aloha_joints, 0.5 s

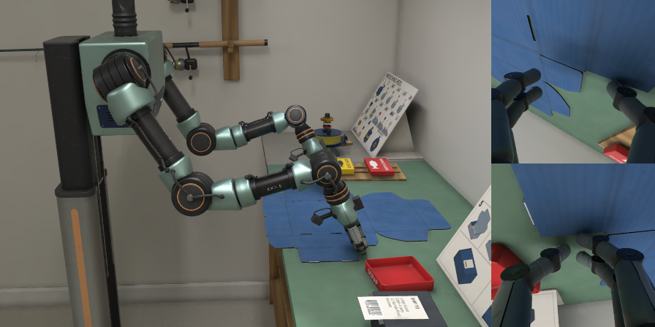R joints 27 12 79 16 -82 -91, 648 -310 22, 41 6 -91, 0 100 7, 6, tips 0 -12 145, 12 12 148, -12 11 147. L joints 24 -3 84 22 -81 -82, 639 122 39, 42 -41 -81, 1 89 -45, 75, tips 0 48 146, 12 -44 147, -12 -44 147. Torso joints 751. Base. Camera 346 -1569 664, 1 95 -31, 100 -2 -2
[0.425, -0.048, 1.460, 0.382, -1.420, -1.434, 0.60, 0.000, 0.048, 0.146, 0.012, -0.044, 0.147, -0.012, -0.044, 0.147, 0.469, 0.214, 1.387, 0.280, -1.432, -1.586, 0.05, 0.000, -0.012, 0.145, 0.012, 0.012, 0.148, -0.012, 0.011, 0.147, 0.751, 0.000, 0.000, 0.000]

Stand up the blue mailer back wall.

[0.216, -0.059, 1.748, 0.374, -1.509, -1.408, 0.60, 0.000, 0.048, 0.145, 0.012, -0.045, 0.147, -0.012, -0.045, 0.147, 0.251, 0.282, 1.684, 0.342, -1.506, -1.511, 0.05, 0.000, -0.012, 0.146, 0.012, 0.011, 0.147, -0.012, 0.011, 0.147, 0.751, 0.000, 0.000, 0.000]
